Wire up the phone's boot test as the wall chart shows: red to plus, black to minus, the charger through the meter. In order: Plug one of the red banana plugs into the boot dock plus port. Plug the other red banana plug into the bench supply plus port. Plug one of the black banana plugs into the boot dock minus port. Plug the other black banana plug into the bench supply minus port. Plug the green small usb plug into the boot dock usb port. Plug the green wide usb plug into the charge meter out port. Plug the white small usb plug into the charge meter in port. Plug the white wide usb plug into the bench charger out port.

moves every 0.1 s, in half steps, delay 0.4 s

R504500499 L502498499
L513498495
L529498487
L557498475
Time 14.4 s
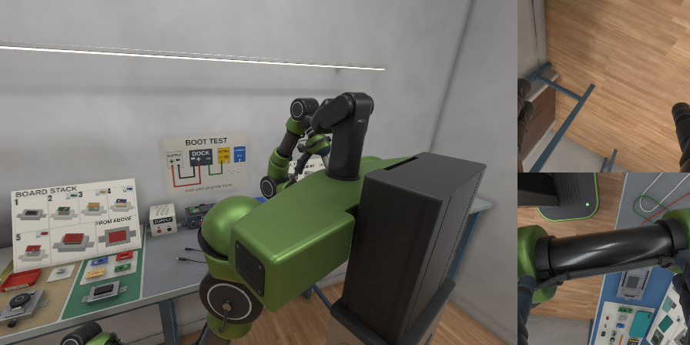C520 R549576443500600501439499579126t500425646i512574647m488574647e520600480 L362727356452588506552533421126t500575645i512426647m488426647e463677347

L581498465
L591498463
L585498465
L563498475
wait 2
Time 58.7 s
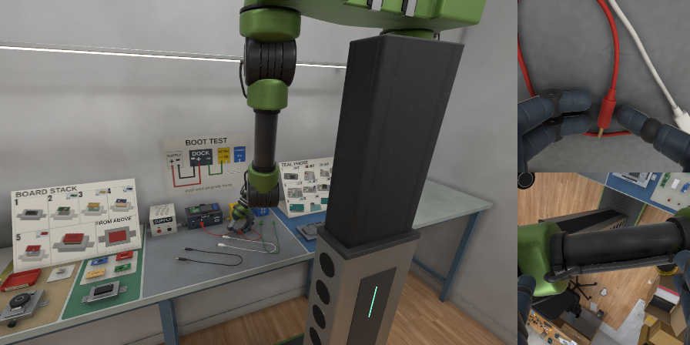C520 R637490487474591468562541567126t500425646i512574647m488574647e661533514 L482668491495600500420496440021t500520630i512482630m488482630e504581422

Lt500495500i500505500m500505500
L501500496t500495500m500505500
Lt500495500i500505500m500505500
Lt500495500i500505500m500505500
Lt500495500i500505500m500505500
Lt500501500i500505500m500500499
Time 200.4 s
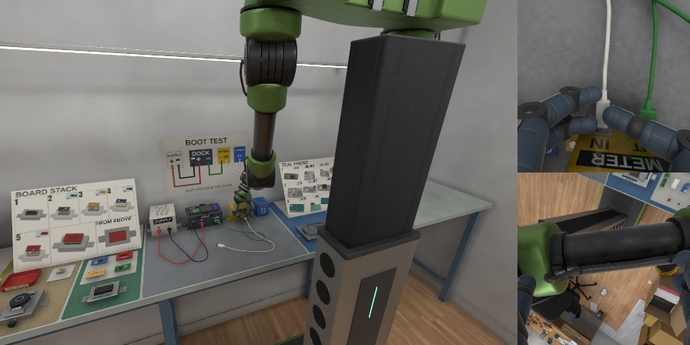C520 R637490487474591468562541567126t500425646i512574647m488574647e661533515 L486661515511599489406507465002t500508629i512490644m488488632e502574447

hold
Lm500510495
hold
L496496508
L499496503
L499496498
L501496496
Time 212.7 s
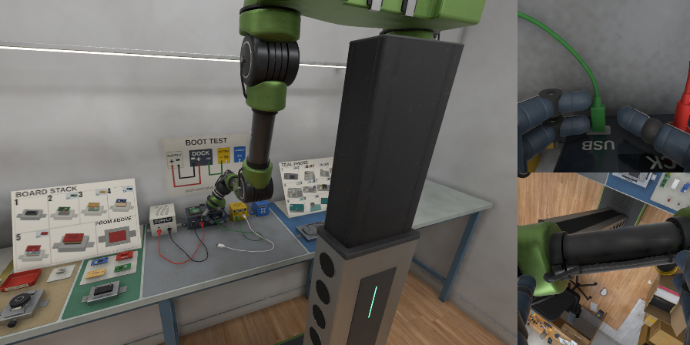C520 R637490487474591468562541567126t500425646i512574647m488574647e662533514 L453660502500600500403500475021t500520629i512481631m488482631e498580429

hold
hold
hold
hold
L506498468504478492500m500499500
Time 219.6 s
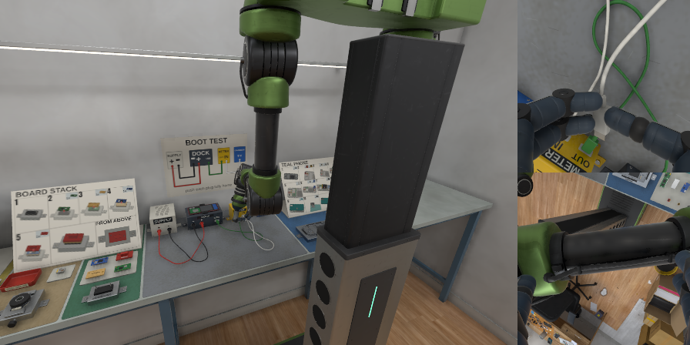C520 R637490487474591468562541567126t500425646i512574647m488574647e661533514 L492652498520596517428526436004t500509627i512490631m488486632e504581416

L567524569502532495500
L547532555501524496500
L524538538501514497500
L509538524
L498534513
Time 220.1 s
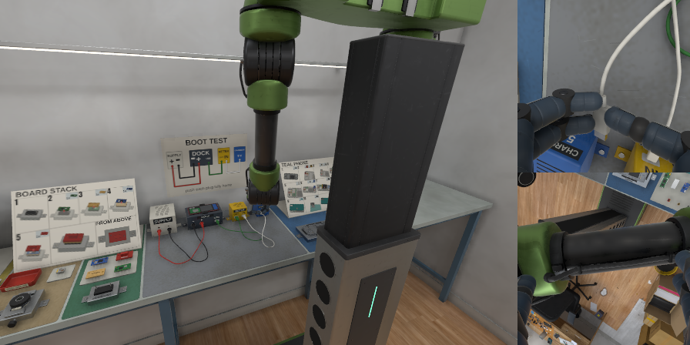C520 R637490487474591468562541567126t500425646i512574647m488574647e661533514 L511654515528596510413529461004t500509628i512490631m488486632e506580431

L496526508
hold
L498506501t500496499m500512491
hold
hold
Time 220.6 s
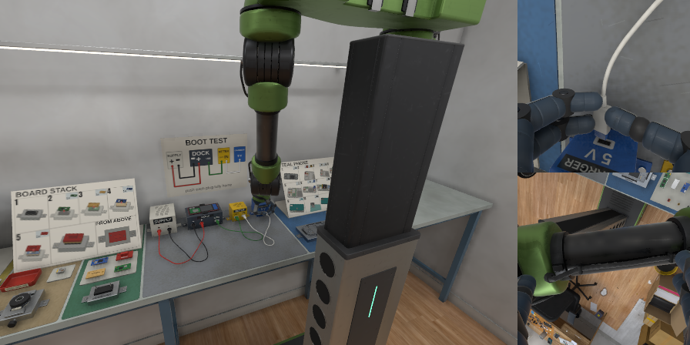C520 R637490487474591468562541567126t500425646i512574647m488574647e661533514 L514660521529595509411530466004t500510628i512490631m488486632e507577439

hold
L494500502506500487500
L491502505513502476500
L488502508519502470500
L490500508519502470500
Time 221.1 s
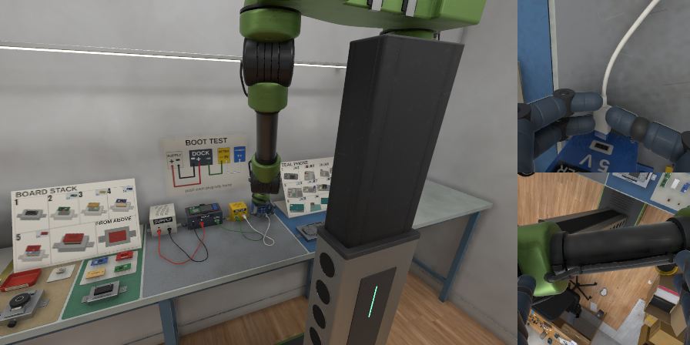C520 R637490487474591468562541567126t500425646i512574647m488574647e661533514 L514662521529595509411531466005t500510628i512491631m488486631e507577440

L492500507515500478500
L494498508t500494498i500504498m500512491
L496500506
L496500506
hold
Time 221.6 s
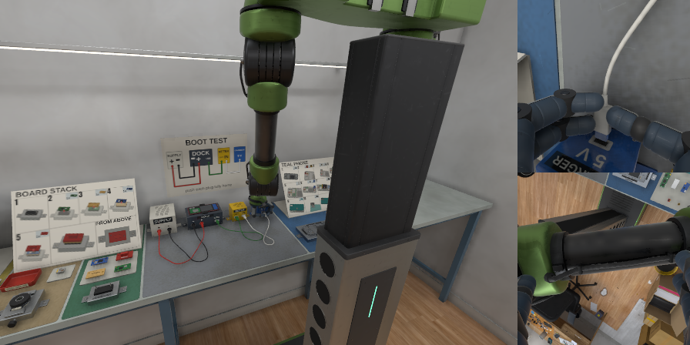C520 R637490487474591468562541567126t500425646i512574647m488574647e661533514 L513662523544588516417547471002t500511629i512497626m488486631e504578436

Li500501501m500514491
L495498504500500500500
hold
hold
hold
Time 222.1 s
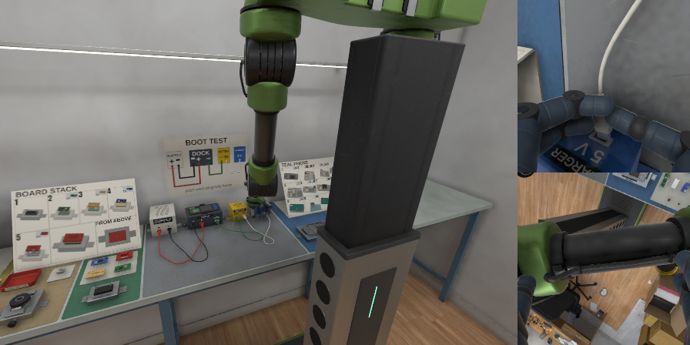C520 R637490487474591468562541567126t500425646i512574647m488574647e661533514 L513662524547586519419551472001t500510629i512499626m488486631e504578437

Lt500494499i500501500m500515490
hold
L497496503501500502500
L499496498499504504500
L501496496499508509500
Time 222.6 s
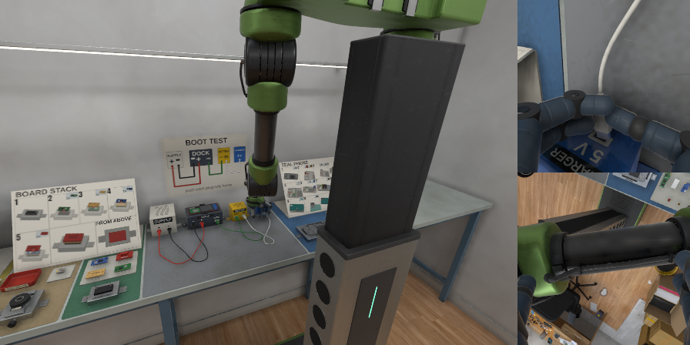C520 R637490487474591468562541567126t500425646i512574647m488574647e661533515 L513662524547586519419551472000t500510629i512499627m488486631e504578437

L501496496499514515500
L501496496499516520500
L501496496499514515500
Lt500493496i500502499m500516489
L499498498499504504500
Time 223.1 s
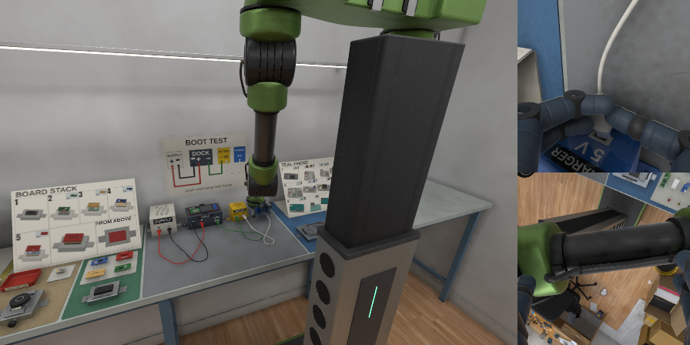C520 R637490487474591468562541567126t500425646i512574647m488574647e661533515 L513662524545587517417548474000t500510630i512499627m488485632e504578437

hold
hold
hold
L499498498498500505500t500492496m500517488
L499498498497500510500i500502499
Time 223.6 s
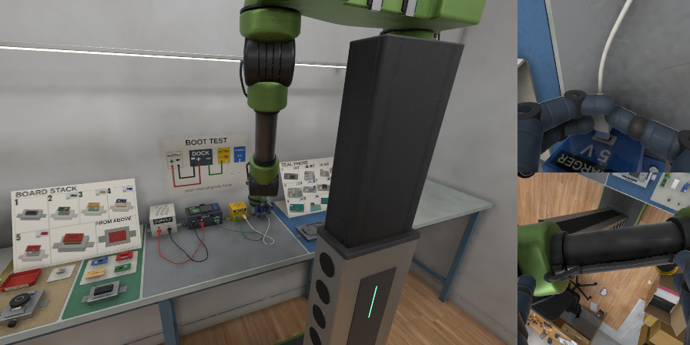C520 R637490487474591468562541567126t500425646i512574647m488574647e661533514 L513662524539591514411541479000t500509630i512500627m488485632e505578437

L498498501497500510500
L498500501
L497500503
L496500506
hold
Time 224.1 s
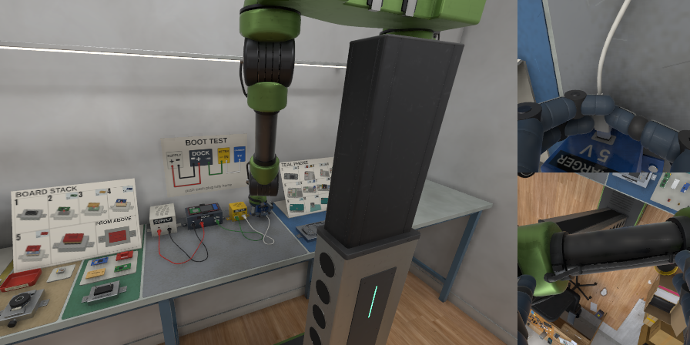C520 R637490487474591468562541567126t500425646i512574647m488574647e661533514 L513662524536592512410538479000t500509630i512500627m488485632e506578438

L495498504
hold
hold
L496498506
L494498508
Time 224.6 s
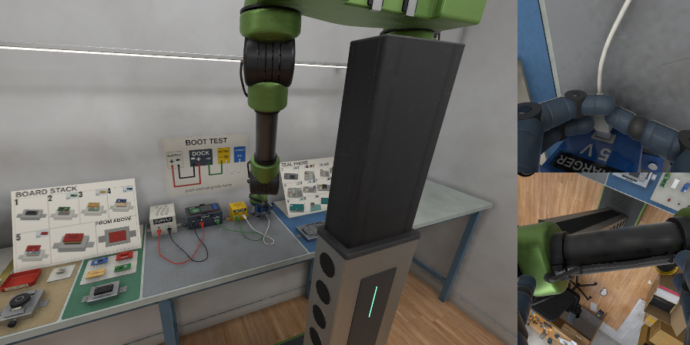C520 R637490487474591468562541567126t500425646i512574647m488574647e661533514 L512662524535593512409536479000t500509630i512500627m488485632e506577439

L493496511
L493496515
L492494518
L490496520
L491496522
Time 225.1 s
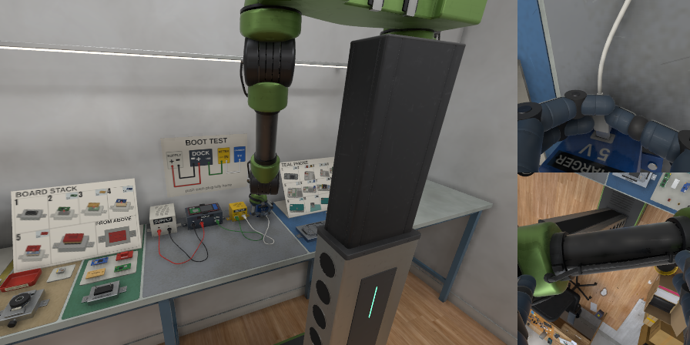C520 R637490487474591468562541567126t500425646i512574647m488574647e661533514 L512662524535593511409536479000t500509630i512500627m488485632e506577440

L491496522
L491496522t500488491m500514494
L493496517
hold
L494496519
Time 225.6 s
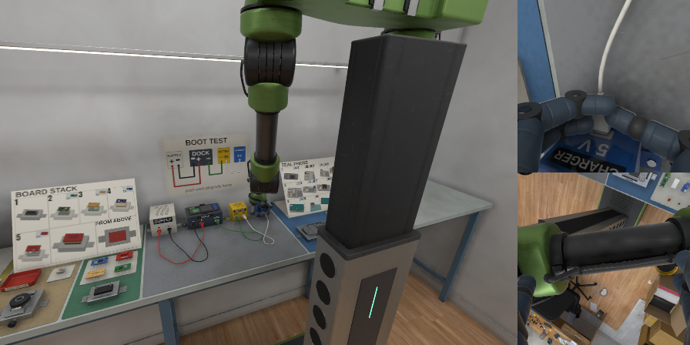C520 R637490487474591468562541567126t500425646i512574647m488574647e661533515 L511662526535593511409536479000t500509630i512500627m488485631e505577442

hold
hold
L497496510
L500496500
L502496495
L504498492
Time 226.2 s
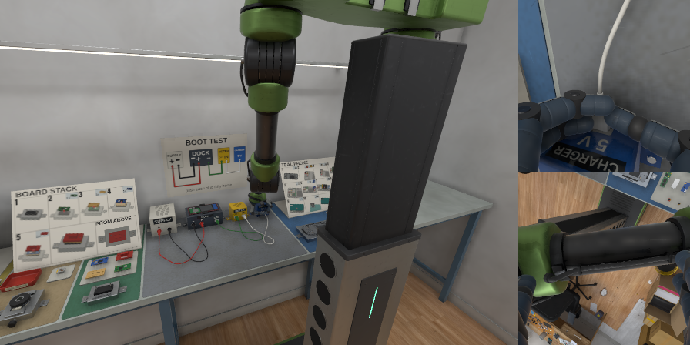C520 R637490486474591468562541567126t500425646i512574647m488574647e661533515 L511662526535593511409536479000t500509629i512499626m488485632e505576442

L504498492
L504498492
hold
hold
hold
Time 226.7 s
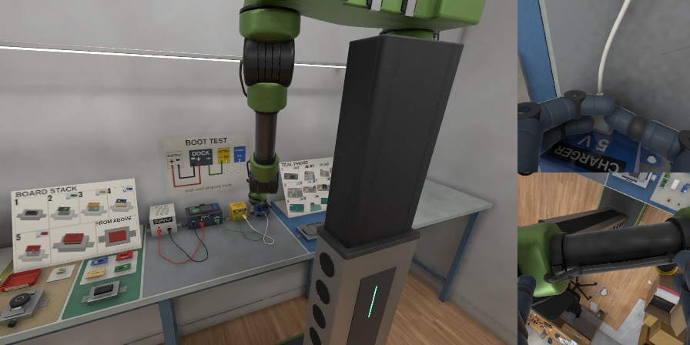C520 R637490488474591468562542567126t500425646i512574647m488574647e661533515 L511662526535593512409536479000t500509629i512499626m488485632e505577440

hold
L499498496500500500500
hold
hold
hold
hold
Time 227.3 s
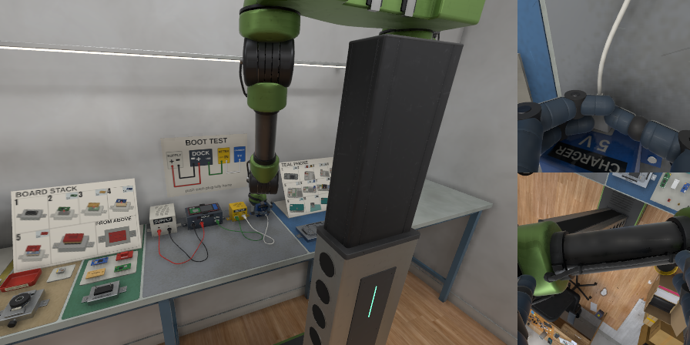C520 R637490487474591468562541567126t500425646i512574647m488574647e662533514 L511662526535593512409537479000t500509629i512500626m488485633e506577440

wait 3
Lt500491494m500510494
Lt500497499i500501500m500503499
Lt500501500i500499500m500499500
Lt500503500i500497500m500498500
Lt500504500i500496500m500496500
Lt500505500i500494501m500495500
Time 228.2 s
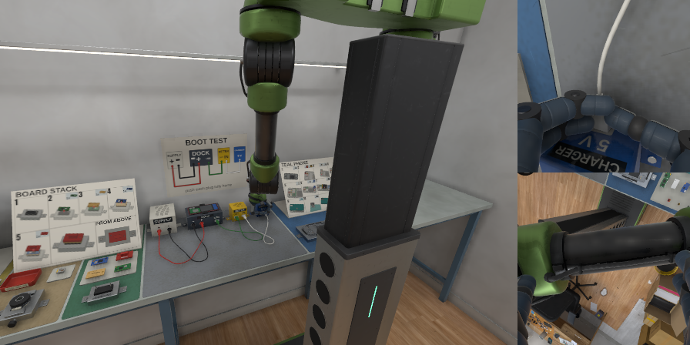C520 R637490487474591468562541567126t500425646i512574647m488574647e662533514 L511662526535593512409537479000t500509629i512500627m488485633e505577440

Lt500510500i500485503m500492499
Li500485503m500496498
Lm500499498
Li500494501
Li500497501m500501500
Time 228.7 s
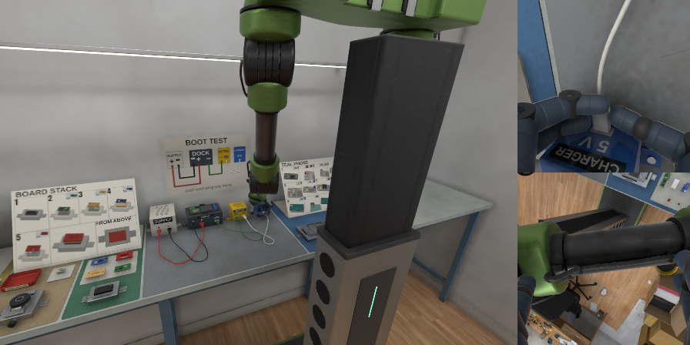C520 R637490487474591468562541567126t500425646i512574647m488574647e661533514 L512662525535593512409536479012t500516630i512492628m488480633e505577440

L502490493m500501500
L504482488
L507470485
L506464481
L505464483
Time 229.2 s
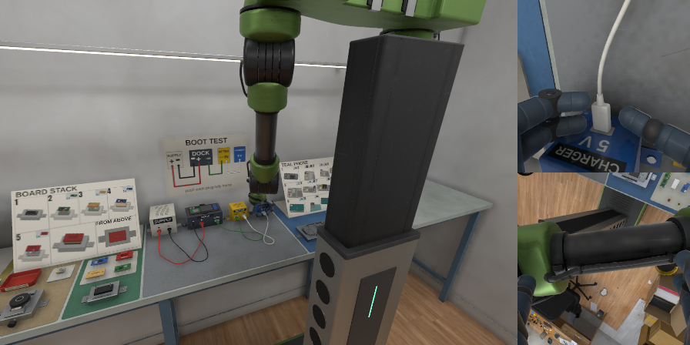C520 R637490487474591468562541567126t500425646i512574647m488574647e661533514 L512661525535593512409536479025t500522630i512480630m488479631e505577440

L503468486
L503478490
hold
hold
L499498496
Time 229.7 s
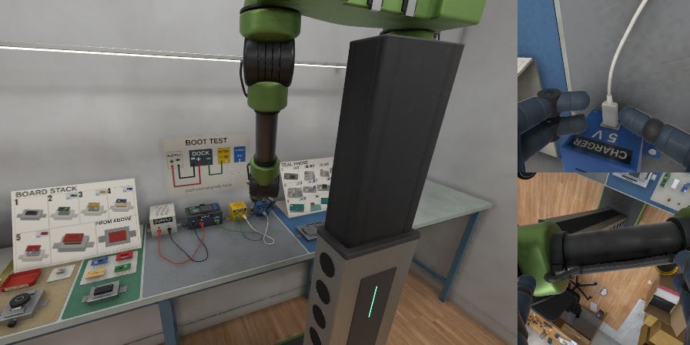C520 R637490487474591468562541567126t500425646i512574647m488574647e661533514 L513655523534593512409536479025t500522630i512480630m488479631e506579435

hold
Lt500501500i500499500
L499494498t500509500i500490500m500491500
L499488498t500517508i500482508m500483508
L499476498t500519514i500479515m500479514
L499464496
L502450476498494505500t500508507
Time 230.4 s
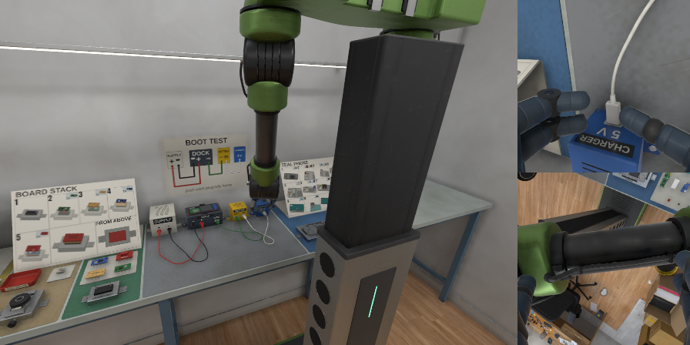C520 R637490487474591468562541567126t500425646i512574647m488574647e661533514 L513654522535593512409536479026t500522630i512480631m488479631e506579434

L507438442494484513500
L514436404489474523500
L519438376485466529500
L522446358491466529500
L523452350505472526500
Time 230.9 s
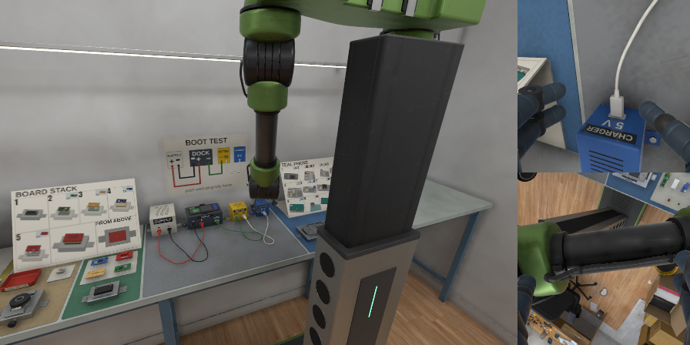C520 R637490487474591468562541567126t500425646i512574647m488574647e661533514 L513648521533594512409535477069t500543644i512457645m488457645e506580431

L520460355517480519500
L515464369522486513500
L509474401519492506500
L504484441
hold
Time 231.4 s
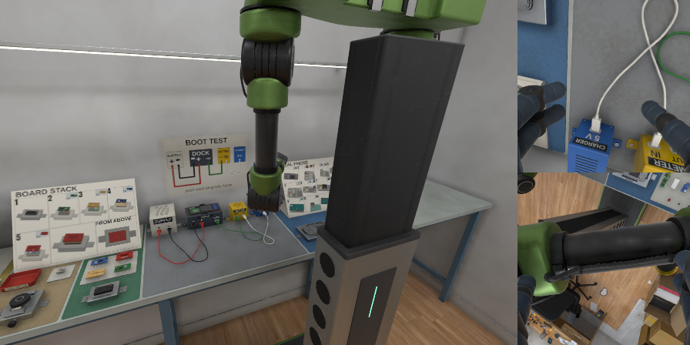C520 R637490487474591468562541567126t500425646i512574647m488574647e661533514 L517636496513598514411518457070t500544644i512457646m488457645e504582409

hold
hold
hold
hold
hold
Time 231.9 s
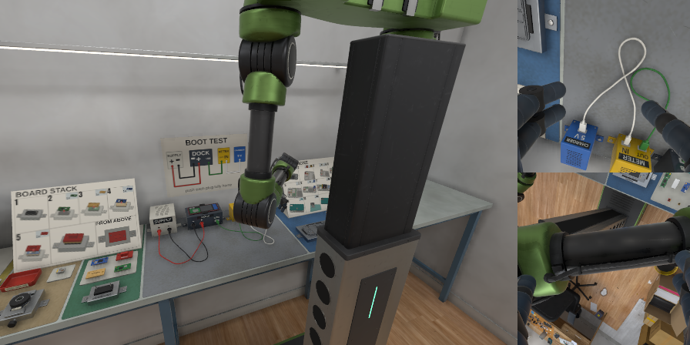C520 R637490487474591468562541567126t500425646i512574647m488574647e661533515 L518632481508597524413519455070t500544644i512457646m488457645e498580395

hold
hold
hold
hold
hold
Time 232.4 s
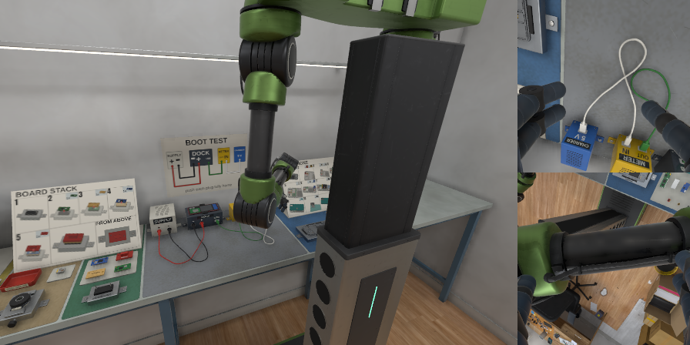C520 R637490487474591468562541567126t500425646i512574647m488574647e661533514 L519632481508597524413519455070t500544644i512457646m488457645e498580395

hold
hold
hold
hold
hold
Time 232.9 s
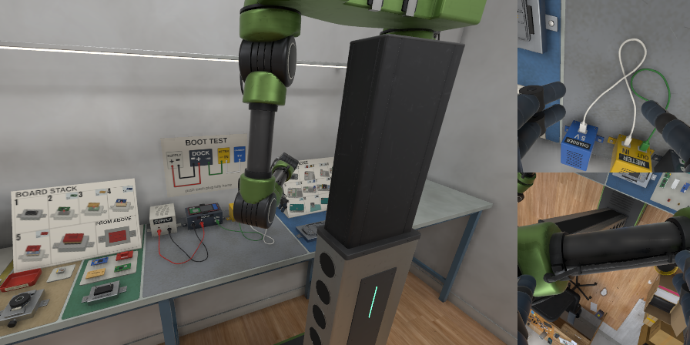C520 R637490487474591468562541567126t500425646i512574647m488574647e661533515 L519632482508597524413519455070t500544644i512457646m488457645e498580395

hold
hold
hold
hold
hold
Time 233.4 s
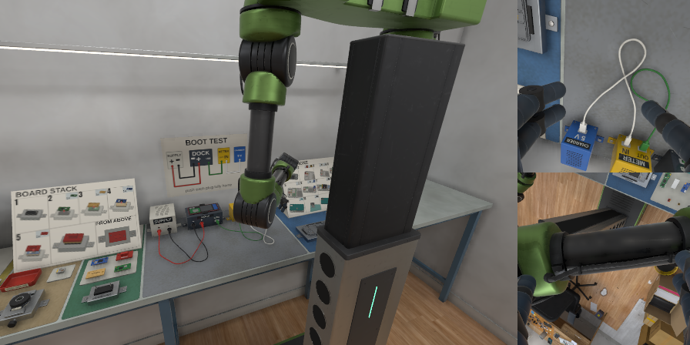C520 R637490487474591468562541567126t500425646i512574647m488574647e661533514 L519632481508597524413519455070t500544644i512457646m488457645e498580395

done
